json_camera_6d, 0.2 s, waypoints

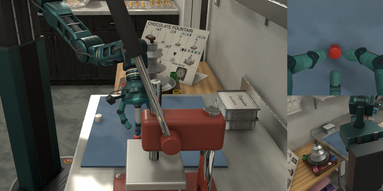R -21 97 1001, 0 90 43, -11 -43 90, 36, tips 0 -26 152, 23 13 152, -23 13 153. Base. Camera 1458, 0 -90 -43
{"arm": {"position": [-0.021, 0.097, 1.001], "rotation": [-0.993, 0.045, -0.105, -0.114, -0.427, 0.897], "gripper": 0.036, "thumb": [0.000, -0.026, 0.152], "index": [0.023, 0.013, 0.152], "middle": [-0.023, 0.013, 0.153]}, "base": [0.000, 0.000, 0.000]}

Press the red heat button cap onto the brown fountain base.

{"arm": {"position": [-0.022, 0.115, 1.010], "rotation": [-0.993, 0.045, -0.105, -0.114, -0.426, 0.898], "gripper": 0.036, "thumb": [0.000, -0.026, 0.152], "index": [0.023, 0.013, 0.152], "middle": [-0.023, 0.013, 0.152]}, "base": [0.000, 0.000, 0.000]}
